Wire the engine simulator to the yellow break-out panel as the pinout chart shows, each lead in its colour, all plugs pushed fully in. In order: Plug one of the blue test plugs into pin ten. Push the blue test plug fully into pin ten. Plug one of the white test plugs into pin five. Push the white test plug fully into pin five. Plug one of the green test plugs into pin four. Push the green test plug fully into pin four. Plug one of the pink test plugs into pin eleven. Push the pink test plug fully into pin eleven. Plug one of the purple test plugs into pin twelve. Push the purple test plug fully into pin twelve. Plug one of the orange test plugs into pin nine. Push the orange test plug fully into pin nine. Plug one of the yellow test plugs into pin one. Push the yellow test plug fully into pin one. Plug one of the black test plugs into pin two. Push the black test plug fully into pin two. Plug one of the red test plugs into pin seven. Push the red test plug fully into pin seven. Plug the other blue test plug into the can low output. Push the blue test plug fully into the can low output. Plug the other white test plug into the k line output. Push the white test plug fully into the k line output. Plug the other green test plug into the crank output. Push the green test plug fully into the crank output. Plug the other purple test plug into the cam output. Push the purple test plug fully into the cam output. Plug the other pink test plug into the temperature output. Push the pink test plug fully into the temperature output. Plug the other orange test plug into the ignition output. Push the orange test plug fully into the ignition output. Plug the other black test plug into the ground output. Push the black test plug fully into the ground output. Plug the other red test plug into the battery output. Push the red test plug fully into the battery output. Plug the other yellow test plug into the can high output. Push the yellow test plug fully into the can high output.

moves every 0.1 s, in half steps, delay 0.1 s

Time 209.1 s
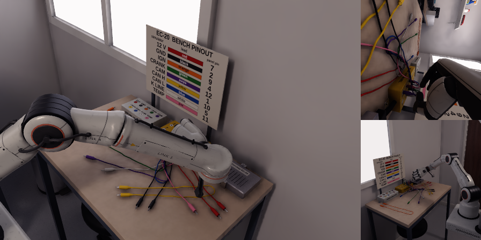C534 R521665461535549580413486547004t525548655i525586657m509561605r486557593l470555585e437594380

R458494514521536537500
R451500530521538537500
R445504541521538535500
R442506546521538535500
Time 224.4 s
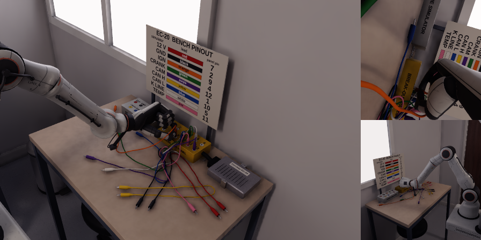C534 R507675485593535487517491598000t523553655i526578658m509563592r486560582l469559574e400575406

R504486497498498509500t501496500i499507499m500499512r500498507l501498506
R506476497494496520500t501495500i499506500r500499504l500499504
R507470497492494524500t500496501m500498505r500500503l500500502
R507478495494496523500t500499500m499500503r500500503l500500502
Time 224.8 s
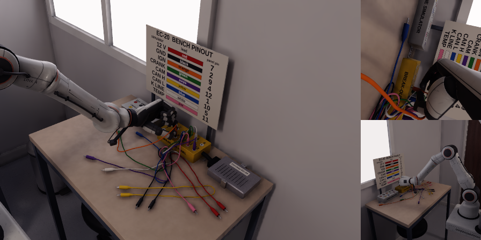C534 R508672485589544488515498599003t524549654i525585656m509561604r486557589l469556580e397572401

R504486497497498515500i500499500r500500503l500500502
Rm500501501r500500503l500500503
Ri500499500
Rt500503500i500497500l501499502
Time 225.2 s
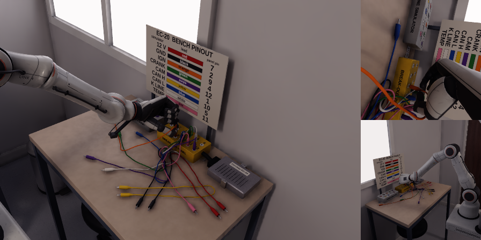C534 R509671485586550488514500599003t524549654i525584657m509562605r486557593l469556584e397571399

Rt500505500i501495500
Ri501495500
Rt500503500i501495500
Rt500503500i500495500
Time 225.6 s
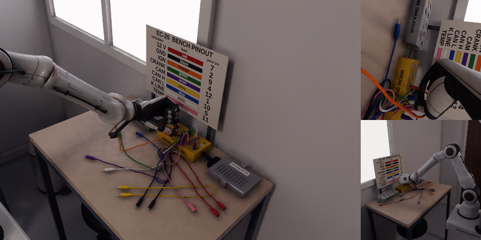C534 R509671485586550488514500599000t525554655i526579657m509562605r486557594l470555585e397571399

Rt500503500i499500500
Rt501508496i502491495m500500498r500500498l500501498
Rt503518490i504481489m500499495r500500496l501501496
Rt504525485i506474483r500500496
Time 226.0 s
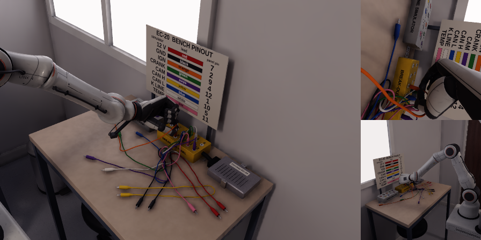C534 R509671485586550488514500599000t525555654i527577657m509562603r486557591l470556582e397571399

Ri505475483m500500495r500500496l501501496
Rm500500495r500500496l501501497
Rm500500496r500500496l501501497
Rm500500496r500501496l500501497
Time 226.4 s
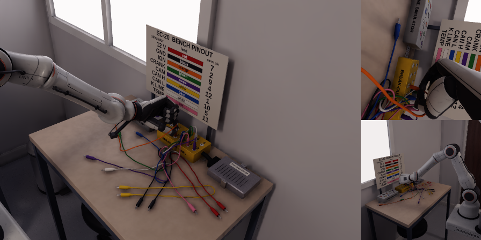C534 R509671485586550488514500599000t525556655i526577657m509561597r486557587l470557578e397571399

R498500498m500500496r499501496l500500497
R498506498m500500496r499501496l500501497
R498514498500498502500m500501496r499501497l500501497
R495524497
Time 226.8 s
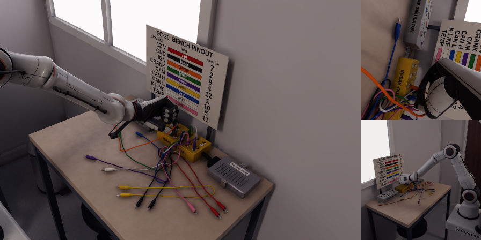C534 R509671485586549488514500599000t524556655i526576657m510561592r486558582l470558574e397571400

R495534495m500502498r500502498l500501498
R493540495
R493546495
R493552495r499502499
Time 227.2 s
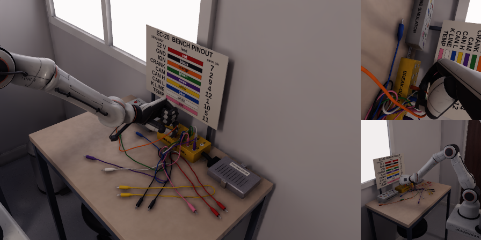C534 R509673485587549489513499599000t522556654i526577656m510564589r486560580l469559572e398572401

R493554493
hold
hold
hold
R493550493
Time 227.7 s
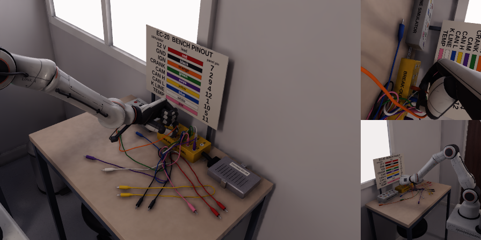C534 R509673485587549490513497599000t520556653i526577656m510564589r485561579l469559572e399572401

R495534495
R495518495
R495504497
R497494496i505476484
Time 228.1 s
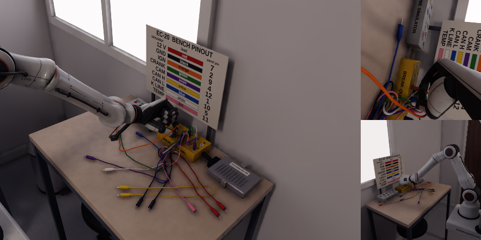C534 R509673485586551489513499599000t522556654i526577656m510564589r485561579l469559572e398572400

R497492496t506517490i504483489m500500503r500499502l501499502
R495492497t503504497i501497496m499498508r500498505l501497508
Rt502494500i499507500m500496510r500497511l501498508
Rt501492500i499509500m500499511r500498507l501498509
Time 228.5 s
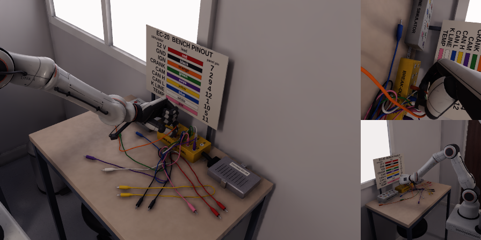C534 R509673485585551489513500599000t524555654i526578656m509562595r486559584l469557577e397571400

Rt501492501i499508501m500501507l501499506
R500498498t500496501i500503501m499502505r500500503
Rt500498501
Ri500499500r500500503
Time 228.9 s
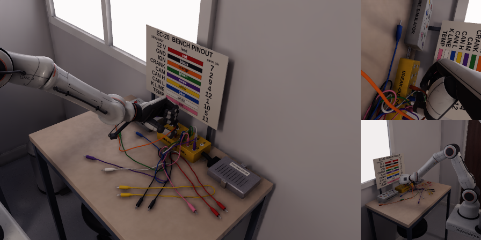C534 R508672485586550489513500599005t525547655i525586657m509562605r486558591l470556584e397571400

Rt499500500
R502500498r500499502
hold
hold
Rt500501500
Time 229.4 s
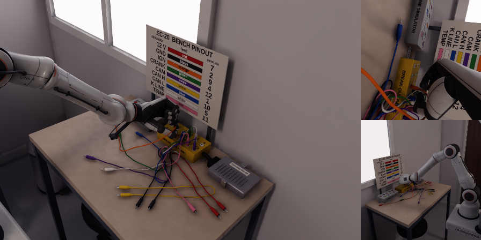C534 R509672485586550489513500599005t524548655i525586657m509562605r486557594l470556585e397571400

hold
R494494499
R485490499
R471480499
R455468499
R442456483
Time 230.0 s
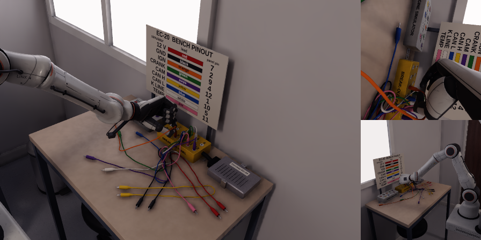C534 R505669485586550489513500599004t524548655i525586657m509562605r486557594l470556585e393568397

R435452458
R440452434
R451456416
R466468417
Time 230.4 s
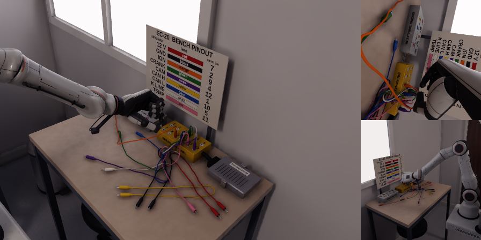C534 R491659475586550490512499599004t524548655i525586657m509562605r486557594l470556585e380562382

R479480435
R490490461
hold
hold
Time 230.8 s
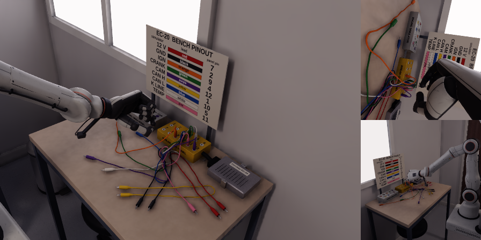C534 R487655464586550490512499599004t524548655i525586657m509562605r486557594l470556585e373560374

R502500498
hold
hold
R500492498e500492502
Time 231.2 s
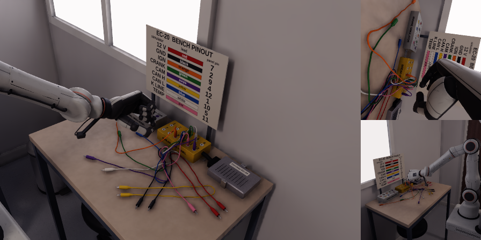C534 R487655463586550489513500599004t524548655i525586657m509562605r486557594l470556585e373560374

R500478498e500478502
R500464498e500464502
R500454498e500458500
R500446498e497456496
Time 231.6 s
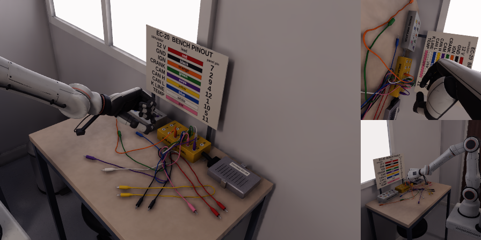C534 R487650463586550489513500599004t524548655i525586657m509562605r486557594l470556585e373553374

R500444500e495456497
R500452498e498458498
R500458498e500458500
R500460498e502458502
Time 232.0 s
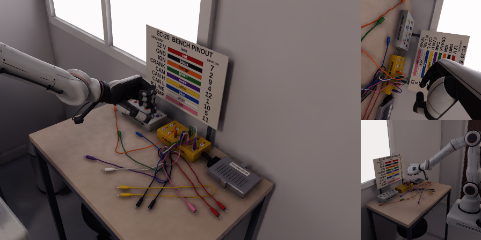C534 R487639463586550489513500599004t524548655i525586657m509562605r486557594l470556585e373544374

R500456500e500458502
R500458498e500458502
R500458498e500458502
R500458498e500458502
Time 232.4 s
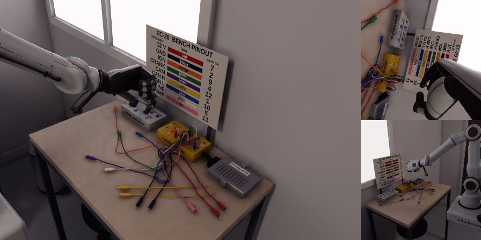C534 R487631463586550489513500599004t524548655i525586657m509562605r486557594l470556585e373537374

R500458498e500458502
R500462498e503458504
R500470498e505460507
R500486498e505478505
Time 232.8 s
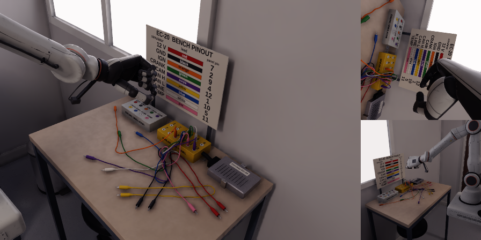C534 R488622463586550489513500599004t524548655i525586657m509562605r486557594l470556585e373528374

hold
hold
hold
hold
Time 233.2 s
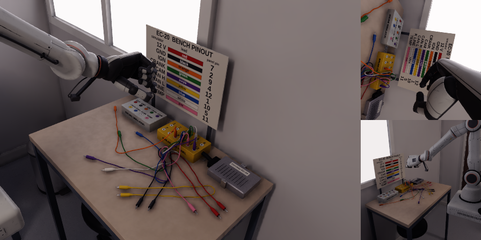C534 R488620463586550489513500599004t524548655i525586657m509562605r486557594l470556585e374525375

R497498496
R494502489507502503500
R490508478513502506500
R485522464520504510500
R481536455523504516500
